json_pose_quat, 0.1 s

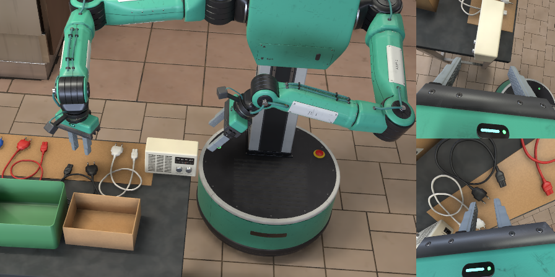R 529 -609 100, 0 2 -100, -38 -93 -1, 31. L 490 -244 150, 0 -60 -80, -100 -1 0, 88. Camera 1737 -258 1336, -72 0 -69, -5 100 5
{"right": {"position": [0.529, -0.609, 0.100], "rotation": [0.007, -0.981, 0.192, 0.001], "gripper": 0.031}, "left": {"position": [0.490, -0.244, 0.150], "rotation": [0.222, 0.674, -0.669, 0.222], "gripper": 0.088}}

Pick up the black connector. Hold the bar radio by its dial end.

{"right": {"position": [0.534, -0.644, 0.082], "rotation": [0.005, -0.994, 0.107, -0.003]}, "left": {"position": [0.490, -0.259, 0.135], "rotation": [0.222, 0.675, -0.668, 0.222]}}
